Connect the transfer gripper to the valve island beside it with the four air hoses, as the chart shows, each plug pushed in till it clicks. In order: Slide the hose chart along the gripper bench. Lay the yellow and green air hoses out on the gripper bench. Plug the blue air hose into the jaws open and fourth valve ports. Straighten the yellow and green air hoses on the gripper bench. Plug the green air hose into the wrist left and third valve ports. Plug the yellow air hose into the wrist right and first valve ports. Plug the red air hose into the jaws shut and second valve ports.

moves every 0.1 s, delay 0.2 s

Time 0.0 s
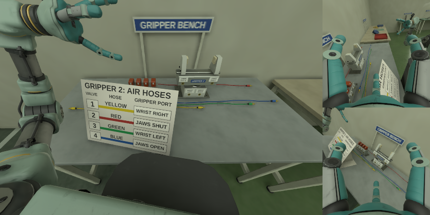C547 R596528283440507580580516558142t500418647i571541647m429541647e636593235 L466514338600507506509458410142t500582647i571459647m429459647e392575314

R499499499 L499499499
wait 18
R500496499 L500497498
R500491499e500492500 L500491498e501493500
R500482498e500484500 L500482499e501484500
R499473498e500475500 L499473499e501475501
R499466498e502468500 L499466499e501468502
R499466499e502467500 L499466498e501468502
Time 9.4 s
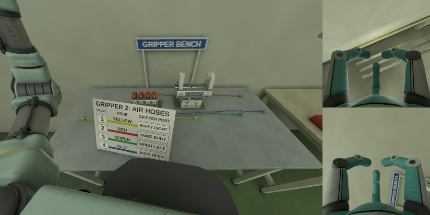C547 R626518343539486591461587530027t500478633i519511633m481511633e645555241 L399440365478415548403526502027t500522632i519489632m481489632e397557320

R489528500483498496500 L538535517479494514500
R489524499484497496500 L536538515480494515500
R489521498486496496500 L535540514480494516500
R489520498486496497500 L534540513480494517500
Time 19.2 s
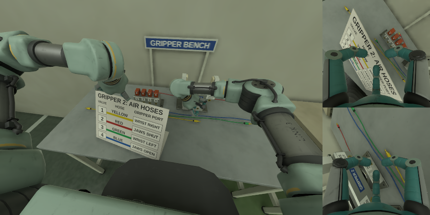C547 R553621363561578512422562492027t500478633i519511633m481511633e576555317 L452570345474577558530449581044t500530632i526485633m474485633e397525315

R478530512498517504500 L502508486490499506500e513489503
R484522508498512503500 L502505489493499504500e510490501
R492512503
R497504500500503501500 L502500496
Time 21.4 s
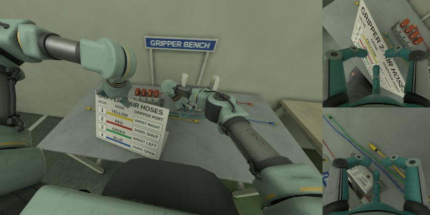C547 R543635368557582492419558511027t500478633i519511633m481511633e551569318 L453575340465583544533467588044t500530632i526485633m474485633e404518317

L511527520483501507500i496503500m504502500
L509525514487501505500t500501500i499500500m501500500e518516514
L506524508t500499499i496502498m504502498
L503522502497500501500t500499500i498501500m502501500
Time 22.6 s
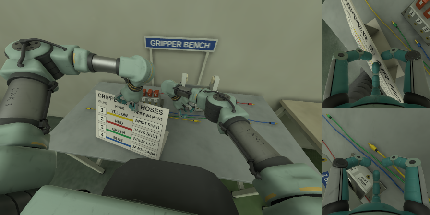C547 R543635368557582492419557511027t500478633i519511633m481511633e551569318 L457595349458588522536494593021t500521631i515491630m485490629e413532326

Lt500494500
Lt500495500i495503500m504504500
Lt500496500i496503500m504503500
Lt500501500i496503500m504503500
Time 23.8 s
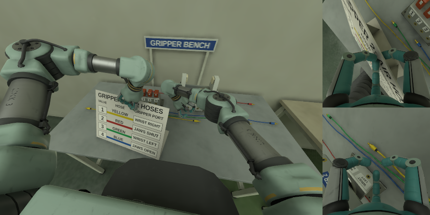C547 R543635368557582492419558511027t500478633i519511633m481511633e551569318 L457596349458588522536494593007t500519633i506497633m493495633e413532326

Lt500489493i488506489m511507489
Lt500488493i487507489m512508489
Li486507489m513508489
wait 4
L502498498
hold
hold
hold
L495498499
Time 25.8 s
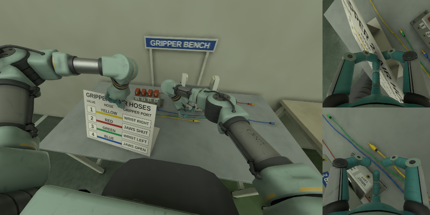C547 R543635368557582492419558511027t500478633i519511633m481511633e551569318 L439596351457588519530494595003t500517633i505497632m494496631e400534320

L441498508501495500500
L441498507501496500500
L441498507500497500500
L441498507500498501500
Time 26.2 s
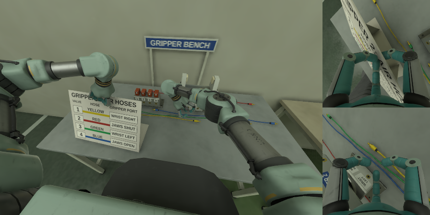C547 R543635368557582492419557511027t500478633i519511633m481511633e552569318 L420595354456588517525494597003t500517633i505497632m494496631e386540310

L441498507500498501500
L441498506501498501500
L442498506501498500500
L442498506
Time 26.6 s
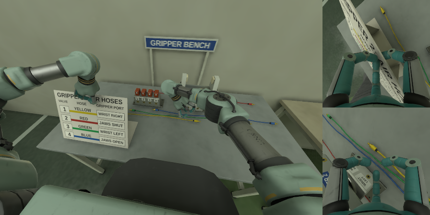C547 R543635368557582492419557511027t500478633i519511633m481511633e552569318 L401595357455588515522495597003t500517633i505497632m494496631e377544301

L441498507501499500500
L441498507501498500500
L440498507
L441498507
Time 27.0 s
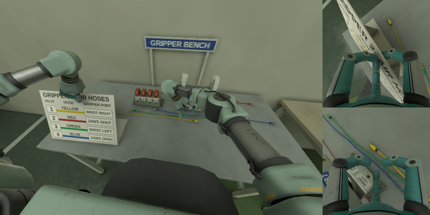C547 R543635368557582492419557511027t500478633i519511633m481511633e552569318 L382595359455588514520495598003t500517633i505498631m494497631e370548292

L441498506501499501500
L443498506501498501500
L447498506
L457498504
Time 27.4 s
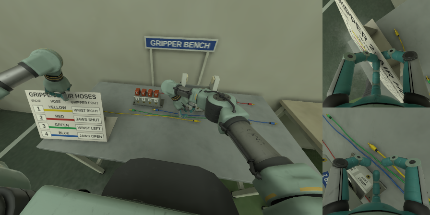C547 R543635368557582492419557511027t500478633i519511633m481511633e552569318 L363595361455588513518495598003t500517634i505498631m494497631e367551287

L468498503
L482498501501500500500
hold
hold
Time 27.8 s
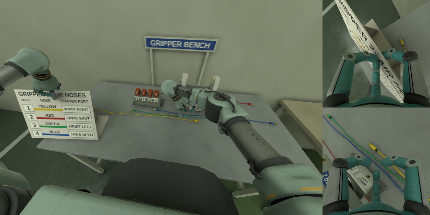C547 R543635368557582492419557511027t500478633i519511633m481511633e552569318 L349595363455588512517495598003t500517634i505498631m494497631e367551286

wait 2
R505503497
R510509497
R518518496
R524524496
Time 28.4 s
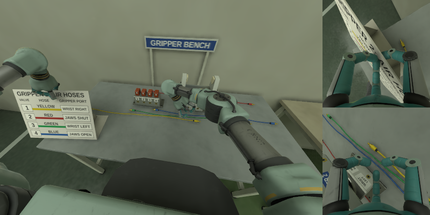C547 R543635368557582492419557511027t500478633i519511633m481511633e552570318 L347595363455588513516494598003t500517634i505498631m494497631e367552286

R528527495
R527528495
R523524495
R517520496
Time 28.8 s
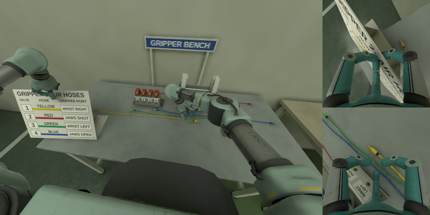C547 R549642367557582492419558511027t500478633i519511633m481511633e557574317 L347595363455588513516494598003t500517634i505498631m494497631e367552286

R512515496
R508512495
R505508492
R503505489
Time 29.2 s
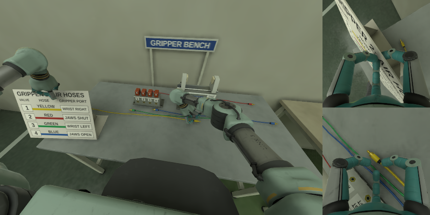C547 R556650367557582492419558511027t500478633i519511633m481511633e560579315 L347595363455588513516494598003t500517634i505498631m494497631e366552286

R501501487
R500500486
hold
R500499494
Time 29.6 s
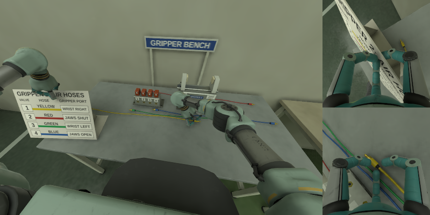C547 R557652364557582492419558511027t500478633i519511633m481511633e563580315 L347595363455588513516494598003t500517634i505498631m494497631e366552286

hold
hold
Rm501501500
hold
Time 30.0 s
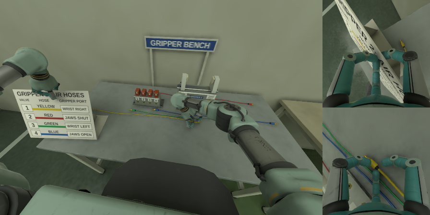C547 R556652363557582492419557511027t500478633i519511633m481510633e565580315 L347595363455588513516494598003t500517634i505498631m494497631e366552286

hold
Rt500500499m502501499
hold
hold
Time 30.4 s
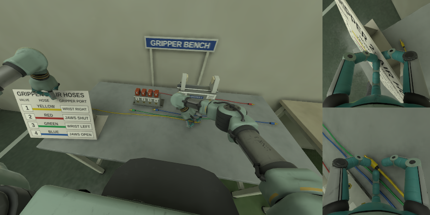C547 R556652363557582492419557511027t500479633i519511633m481510633e565580315 L347595363455588513516494598003t500517634i505498631m494497631e366552286

Rm501502500
hold
hold
hold
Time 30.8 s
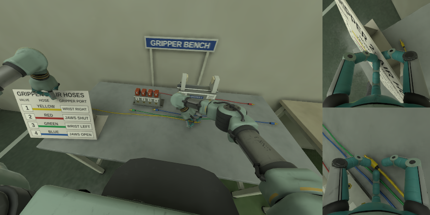C547 R556652363557582492419557511027t500479632i519511633m482510632e565580315 L347595363455588513516494598003t500517634i505498631m494497631e366552286

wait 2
Li487508489
Rm500502501
R501499499
R501500500
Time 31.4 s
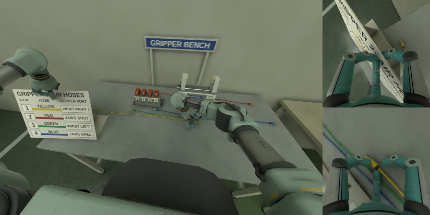C547 R556652363557582492419557511027t500479632i519511633m482511632e565580315 L347595363455588513516494598003t500517634i505498631m494497631e366552286

R501501502
R502503503500501500500
R502503504m498502501
R502504504
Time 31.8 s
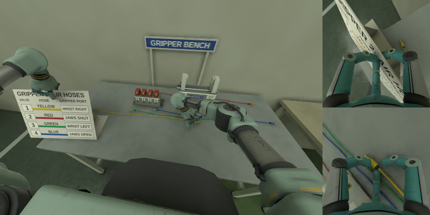C547 R556653363557582492419557511026t500479632i519511633m483510632e564580315 L347595363455588513516494598003t500517634i505498631m494497631e367552286

R502503503500501500500m496503503
R502503501m495504503
Rm493505504
hold
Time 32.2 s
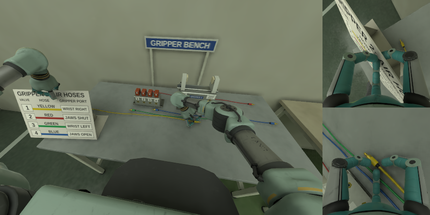C547 R556653365557582492419557512024t500479632i519511633m486509630e562581315 L348595364455588513516494598003t500517634i505498631m494497631e367552286

Rm492506505
Rm491506505
Rm491507506
R503503498m490508505
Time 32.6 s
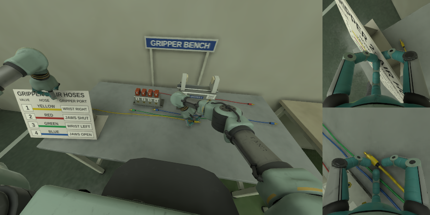C547 R556653366556582492419557513024t500479632i519511633m485508631e561581315 L348595364455588513516494598003t500517634i505498631m494497631e367552286

R503504498m490508505
Rm490508505
Rm490508505
Rm490509505
hold
Rm490510505
hold
Rt500505500i495498499m501502502
R502503497i495498500m503500501
R502502497i495498500m504499501
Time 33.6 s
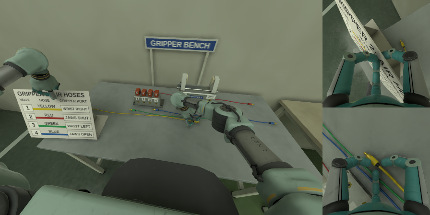C547 R556654366556582493419557513026t500479632i519511633m482509632e562581315 L348595364455588513516494598003t500517634i505498631m494497631e367552287

Rt500504500i496497500m504500500
Ri496497500m504500501 L501498498
Rt500504501i496497500m505500501
Rt500504501i496497500
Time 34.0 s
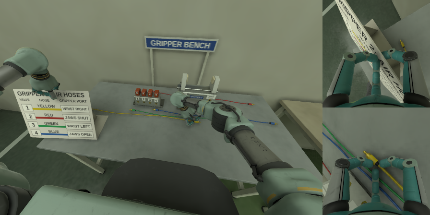C547 R556653366556582493419557513017t500484632i514508633m485506632e561581315 L348595364455588513516494598003t500517634i505498631m494497631e367552286

Rt500499500i499500500m505500500
R503501496m506499500
R503498497
R503492497m505499500
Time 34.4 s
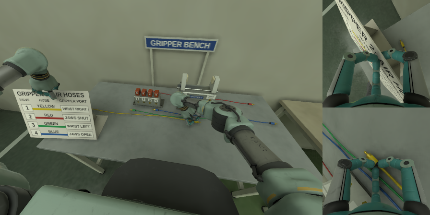C547 R556653366556582492419557513010t500487633i511507634m488505633e561581315 L348595363455588513516494598003t500517634i505498631m494497631e367552286

R503485497t500502499i497498498m503501498
R502482497t500505498i492495495m506498495
R501482498t500509495i487493491m510495491
R501486498i486493490m512495491
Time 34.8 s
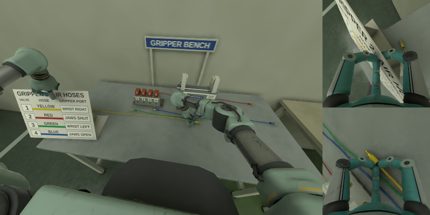C547 R557652365557582492419557512009t500485632i512507633m492503633e562580315 L347595363455588513516494598003t500517634i505498631m494497631e366552286

R501492498t500506497
hold
Rm512496491
Rt500504498i487495491m513495491 Lt500488492i488508490
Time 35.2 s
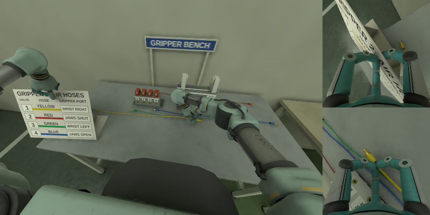C547 R557648365557582492419557512002t500491629i510503632m492502632e564577316 L347595363455588513516494598003t500517634i505498631m494497631e366552286

hold
hold
hold
hold
